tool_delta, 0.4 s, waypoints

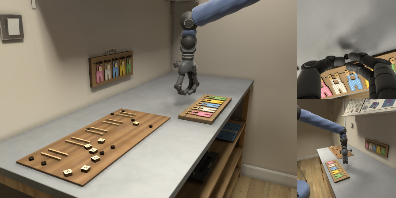R 193 360 1318, 0 100 0, 76 0 65, 4, tips 0 -15 158, 15 14 160, -15 9 159. Base. Camera 418, 0 28 96, 100 -1 0

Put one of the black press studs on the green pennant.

R480616501500500500496t500503498i500496498m500500500 B500500500
